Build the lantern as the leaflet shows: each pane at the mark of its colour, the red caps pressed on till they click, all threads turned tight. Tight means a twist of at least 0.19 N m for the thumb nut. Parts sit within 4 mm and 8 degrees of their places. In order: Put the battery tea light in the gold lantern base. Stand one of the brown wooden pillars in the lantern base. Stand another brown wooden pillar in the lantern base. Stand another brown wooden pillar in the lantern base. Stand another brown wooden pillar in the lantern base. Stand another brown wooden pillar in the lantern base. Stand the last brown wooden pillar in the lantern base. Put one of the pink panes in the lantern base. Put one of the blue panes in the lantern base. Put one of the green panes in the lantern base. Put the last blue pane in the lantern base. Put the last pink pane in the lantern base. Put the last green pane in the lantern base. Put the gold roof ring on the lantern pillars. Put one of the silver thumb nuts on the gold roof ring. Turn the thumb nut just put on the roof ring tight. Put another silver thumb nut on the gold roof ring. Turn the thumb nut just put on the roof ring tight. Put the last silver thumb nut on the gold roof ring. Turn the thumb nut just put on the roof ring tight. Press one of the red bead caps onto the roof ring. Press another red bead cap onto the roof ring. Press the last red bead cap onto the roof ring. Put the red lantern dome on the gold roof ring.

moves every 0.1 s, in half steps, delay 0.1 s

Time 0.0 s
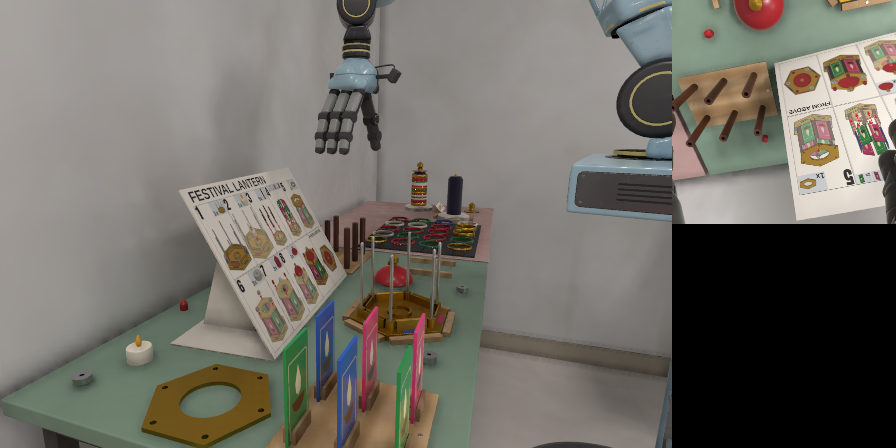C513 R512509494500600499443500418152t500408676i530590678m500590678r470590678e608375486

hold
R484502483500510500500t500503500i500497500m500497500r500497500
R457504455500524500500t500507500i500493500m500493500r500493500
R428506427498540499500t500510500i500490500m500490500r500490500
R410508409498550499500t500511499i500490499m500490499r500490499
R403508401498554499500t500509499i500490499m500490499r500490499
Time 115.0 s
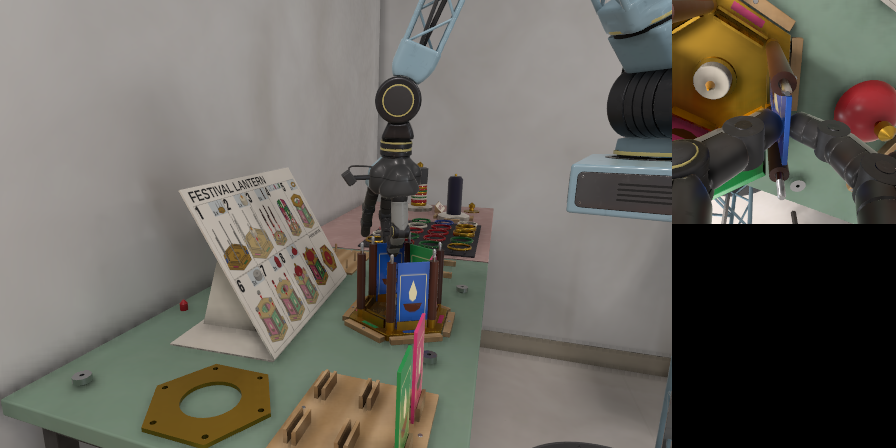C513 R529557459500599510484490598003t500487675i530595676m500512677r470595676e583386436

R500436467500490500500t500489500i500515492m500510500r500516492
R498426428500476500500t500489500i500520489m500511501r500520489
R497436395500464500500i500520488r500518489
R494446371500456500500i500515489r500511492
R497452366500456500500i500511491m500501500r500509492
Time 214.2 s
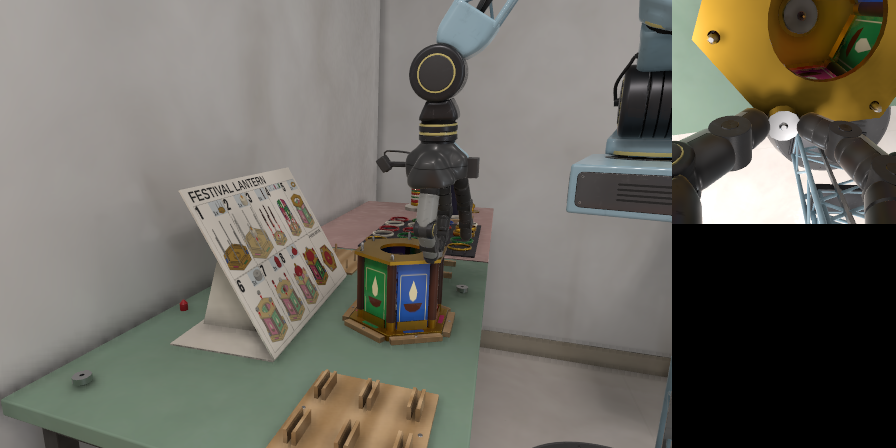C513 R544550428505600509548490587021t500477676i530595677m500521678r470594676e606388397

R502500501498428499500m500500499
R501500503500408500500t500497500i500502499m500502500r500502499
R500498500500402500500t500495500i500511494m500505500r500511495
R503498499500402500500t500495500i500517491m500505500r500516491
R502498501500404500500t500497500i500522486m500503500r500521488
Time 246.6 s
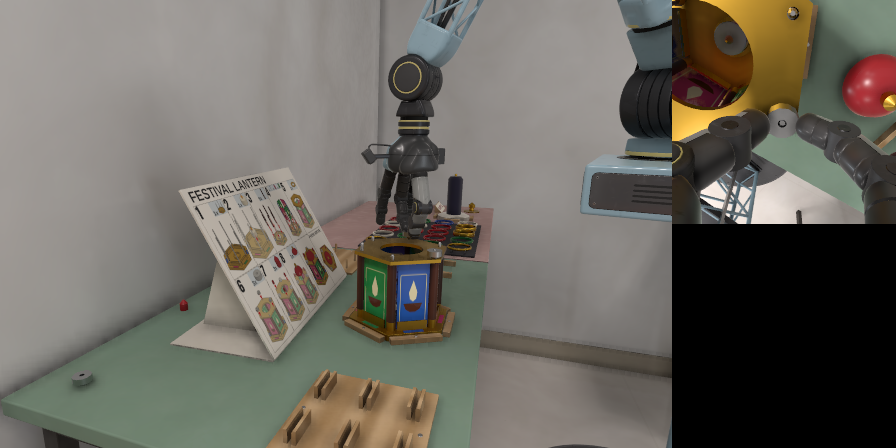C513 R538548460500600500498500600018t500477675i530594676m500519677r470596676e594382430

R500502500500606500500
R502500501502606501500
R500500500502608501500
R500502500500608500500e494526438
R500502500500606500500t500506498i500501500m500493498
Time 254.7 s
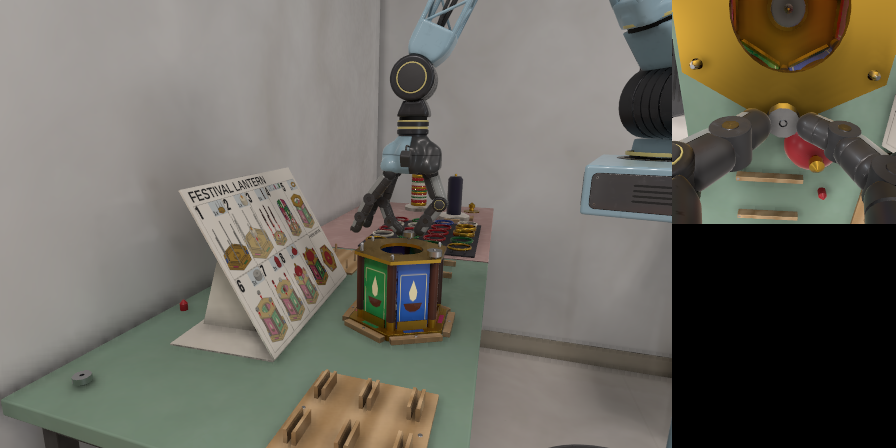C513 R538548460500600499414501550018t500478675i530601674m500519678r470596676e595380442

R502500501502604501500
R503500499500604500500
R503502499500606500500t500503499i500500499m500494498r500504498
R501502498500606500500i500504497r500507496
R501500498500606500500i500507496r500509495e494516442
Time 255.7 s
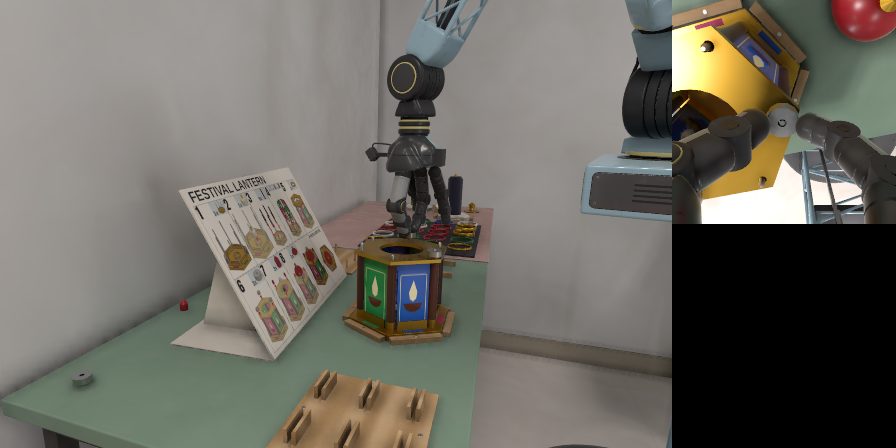C513 R539548460500600499574501567018t500478675i530606670m500519677r470606671e593387417

R500502500501606498500
R499502502502606501500e492536432
R500502500502604501500
R500502500500596500500
R499502502500564500500
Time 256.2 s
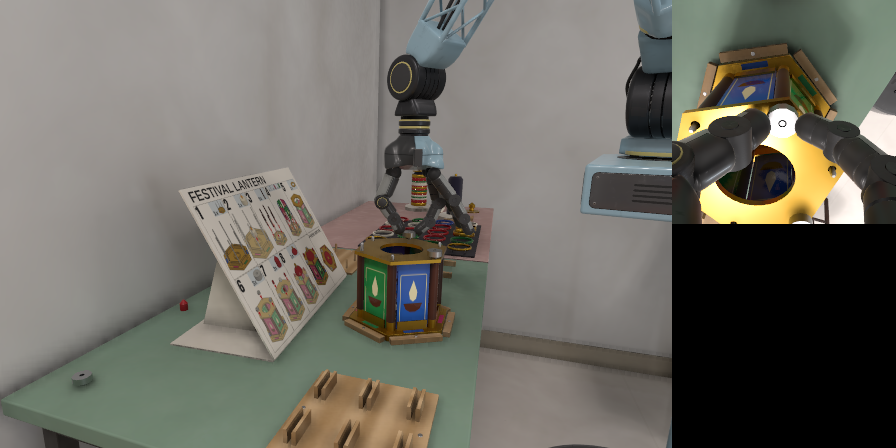C513 R539548460500600500598500480017t500478675i530607670m500518677r470608670e592395401

R499502502500528500500
hold
hold
R499502502500496500500t500502500m500495499
R499502502500488500500t500501500m500498500
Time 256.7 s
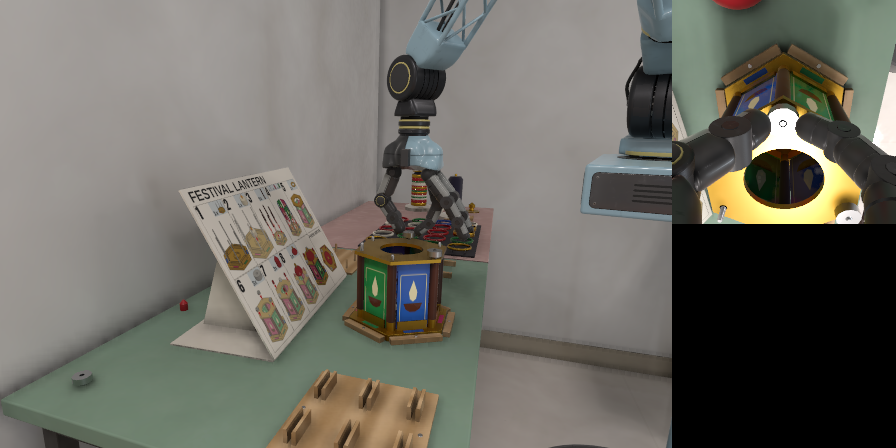C513 R539548460500600500592500460017t500478675i530607670m500519677r470608670e592396399

R499502502500454500500t500499500m500501500
R500502500500420500500
R501502503500400500500t500498500
R502500501500398500500m500500499e507472552
R500500500500396500500t500497500m500502500
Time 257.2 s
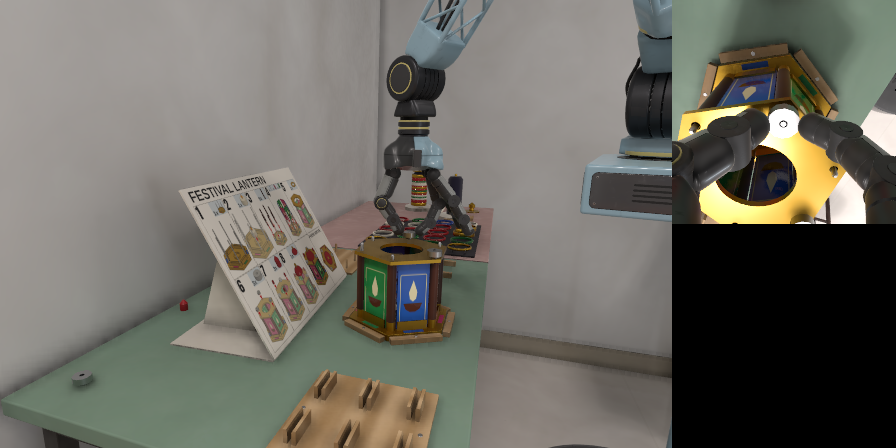C513 R538548460500600500599500515021t500477675i530607670m500521678r470608670e592390410

R501500498500394500500t500496500m500503500
R500500500500394500500
R502498501500394500500t500498500i500507495m500503500r500507495
R500498500500394500500i500512492r500512492
R500498500500394500500i500513490m500502500r500513490
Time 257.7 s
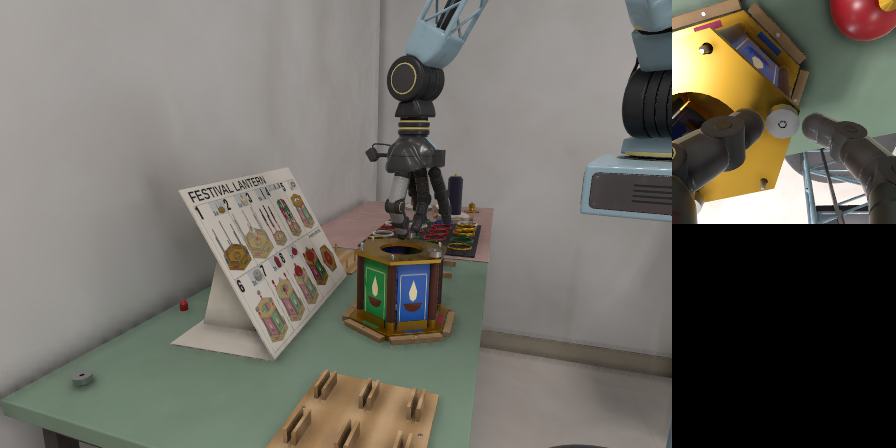C513 R539548460500600500546500589028t500473675i530611668m500524678r470611668e594384425

R499500502500394500500t500499501i500510492r500510492
R500500500500396500500r500506495
R502500501500396500500i500503497r500504497
R500500500500394500500i500503497e505492542
R499498502500394500500
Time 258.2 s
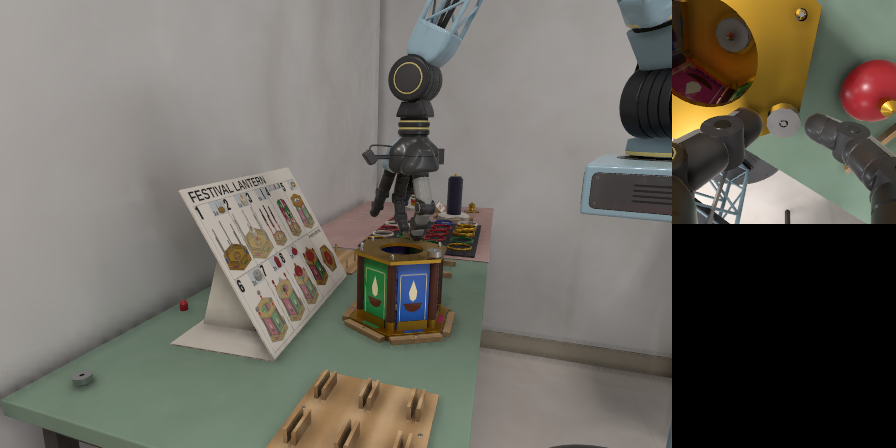C513 R538548460500600500455500589031t500472676i530618662m500526678r470624657e595380437

R500500500501394498500i500507494
R502500501500394500500
R502500501498394499500i500508493r500501499
R500498500498396499500i500503497
R500500500501396498500
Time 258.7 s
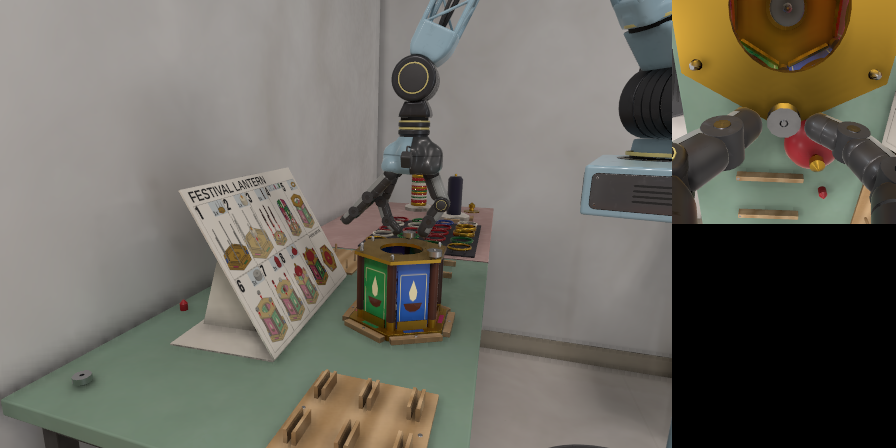C513 R539548460500600500401500516031t500472676i530625657m500526678r470624658e596379448

R500500500500394500500
R502500501500394500500
R501500503500396500500e501498536
R500500500500396500500
R498500499500394500500
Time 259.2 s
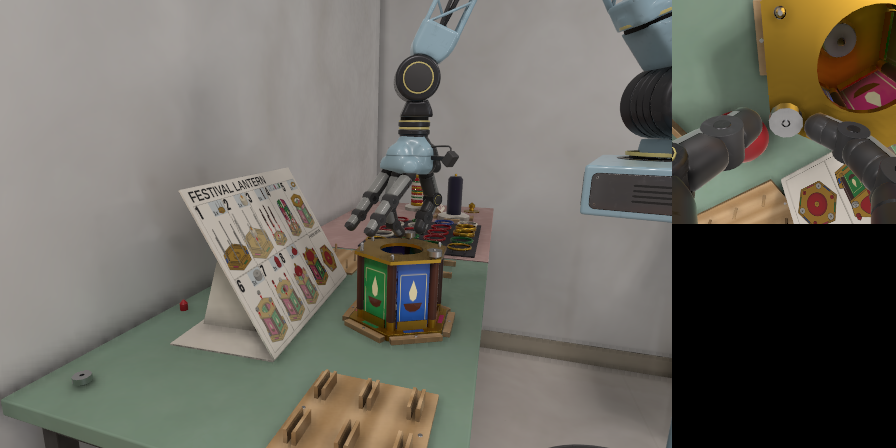C513 R539548460500600500429500430031t500472676i530625657m500526678r470623658e596378458

R499500502500394500500
R501500503501394498500
R500500500501394498500
R500500500498394499500e502504538
R502500501498396499500
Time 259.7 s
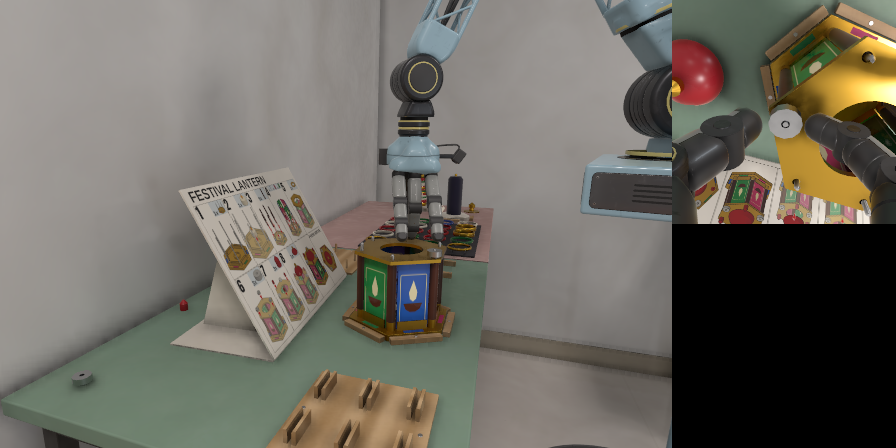C513 R538548460500600501516500401031t500472676i530625657m500526678r470623658e597379469

R502500501500396500500
R500500500500394500500
R500500500500394500500
R500500500500398500500
R500502500500428500500
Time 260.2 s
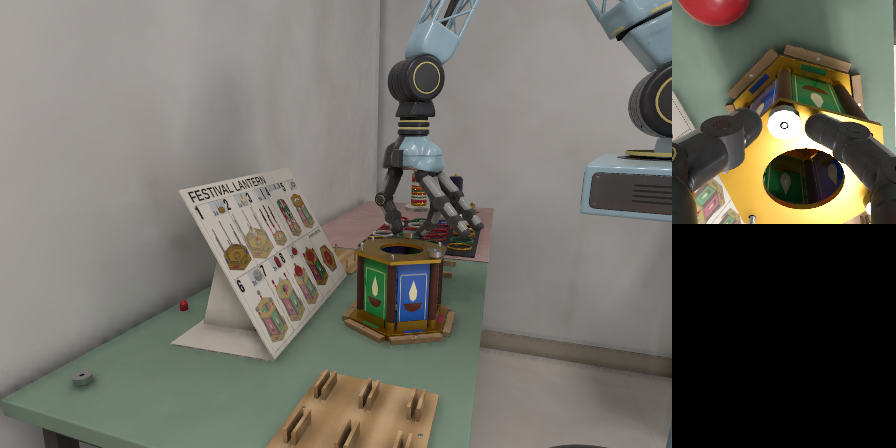C513 R539548460500600500589500455031t500472676i530625657m500526678r470623658e598381480

hold
R500500500
R501498498500502500500
hold
Rt500503500m500498501
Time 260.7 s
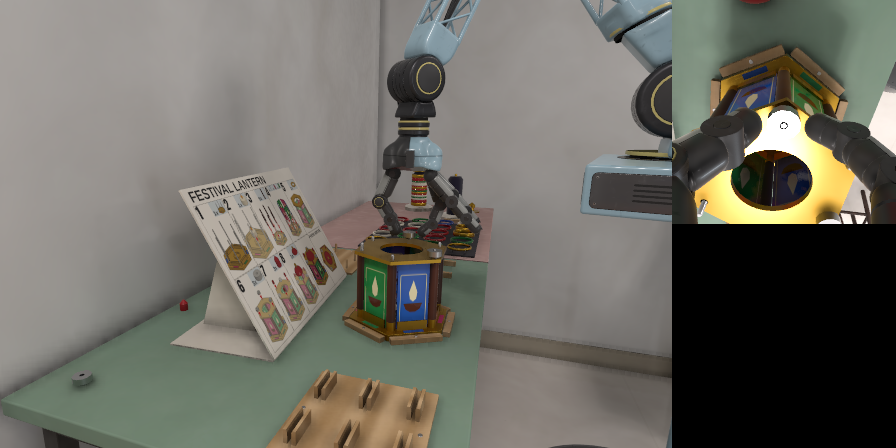C513 R539548460500600500597500476031t500472676i530625657m500526678r470623658e598381482

R499500502500504500500t500505500m500496501
Rt500505500m500495500
R502500501500506500500t500505500m500494500
R502500501500520500500t500503499i500499501m500495498r500501499
R500500500500558500500t500505498i500494505m500491497r500498502
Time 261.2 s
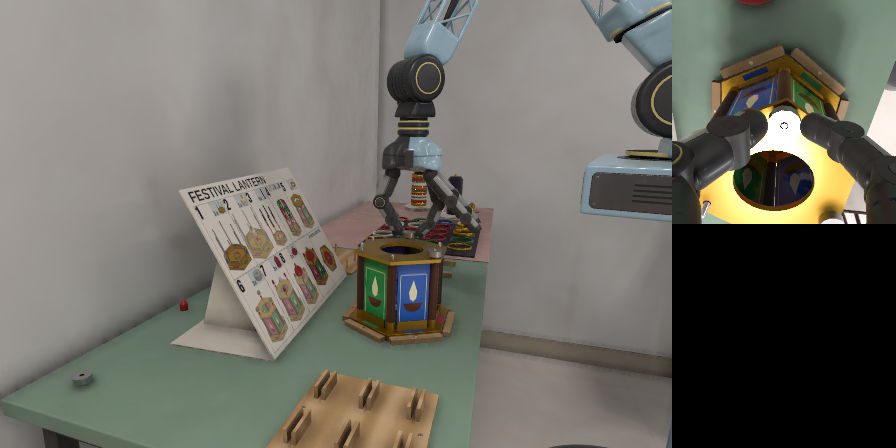C513 R539548460500600500596500472021t500477676i530625657m500521679r470623658e598381481

R500500500500590500500t500508497i500493506m500488495r500493506
R500500500500604500500i500492506m500489496r500491508
R500500500500606500500i500492506m500488496r500490508
R498498499500606500500i500492506r500492506
R498498499500606500500i500492505r500493505e499494451
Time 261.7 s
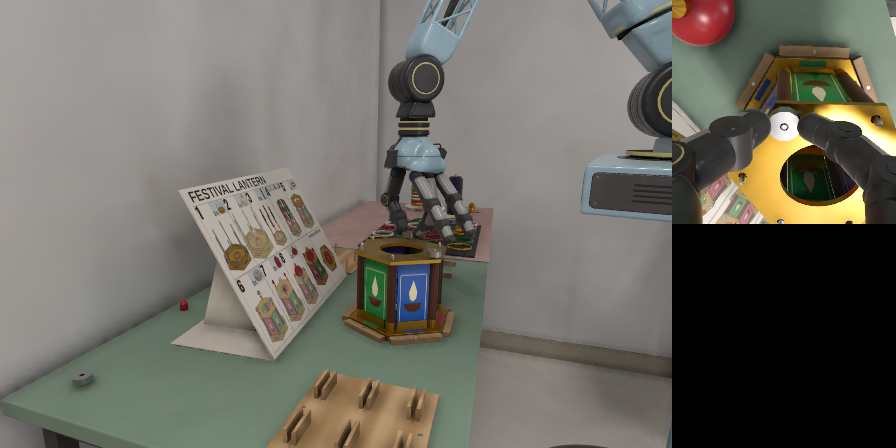C513 R539548460501600500546500411019t500478675i530615665m500520678r470613667e597380471

R497498501499606502500i500492505r500496503
R499500502502606501500i500492505
R499500502500606500500i500492505
R499500502500606500500i500492505
R501500503500606500500t500503499i500493503m500492497
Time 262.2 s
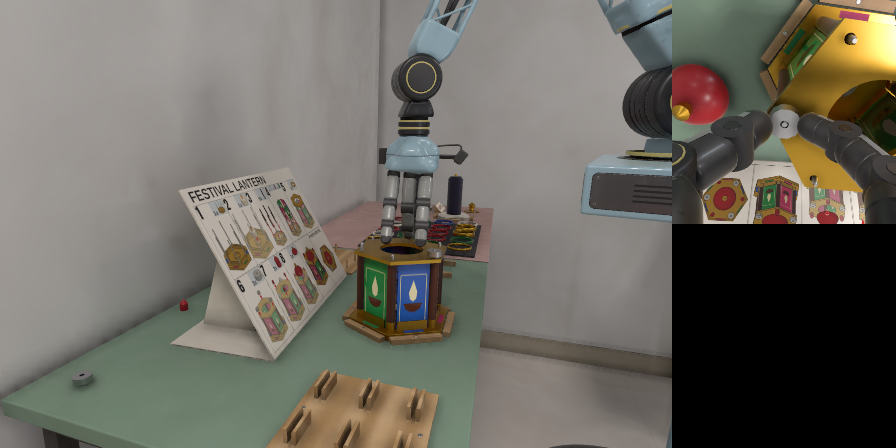C513 R538548460500600500455500411017t500479675i530603673m500520678r470608670e597379460

R502500501500604500500t500502500i500499500r500503498
R501502503500604500500i500504497r500505496
R501502503500606500500i500507496m500493498r500505496
R502502501500606500500i500507497r500505496e494504451
R502502501500606500500
